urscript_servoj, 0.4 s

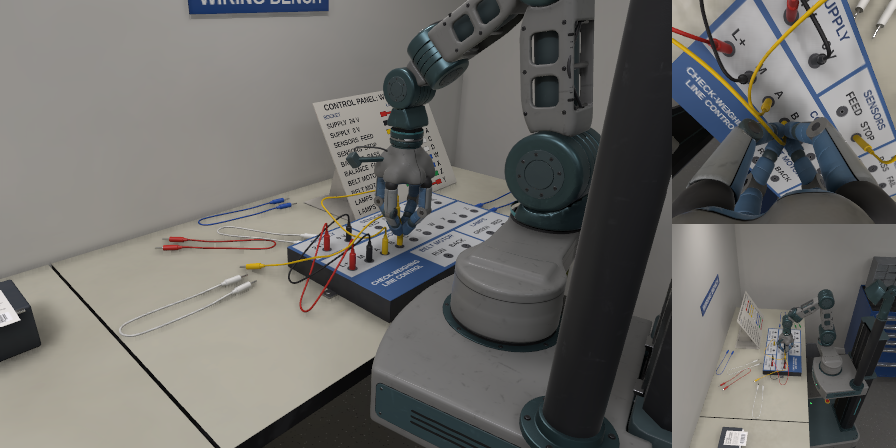R joints 90 -80 2 133 0 44 81, 329 -213 911, 1 0 -100, -1 -100 0, 3, tips 0 -10 158, 12 0 158, 0 12 158, -10 0 158. Torso joints 580. Base. Camera -93 601 1317, 53 -75 -41, -82 -58 0
servoj([1.5751, -1.3992, 0.0431, 2.3248, -0.0046, 0.7688, 1.4104])
rq_move(250)
set_thumb([0.000, -0.010, 0.158])
set_index([0.012, 0.000, 0.158])
set_middle([0.000, 0.012, 0.158])
set_ring([-0.010, 0.000, 0.158])
set_torso([0.580])
set_base([0.000, 0.000, 0.0000])

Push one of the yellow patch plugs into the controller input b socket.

servoj([1.5710, -1.3922, 0.0776, 2.3372, -0.0053, 0.7260, 1.4085])
rq_move(255)
set_thumb([0.000, -0.003, 0.155])
set_index([0.002, 0.000, 0.154])
set_middle([0.000, 0.001, 0.154])
set_ring([-0.002, 0.000, 0.153])
set_base([0.000, 0.000, 0.0001])
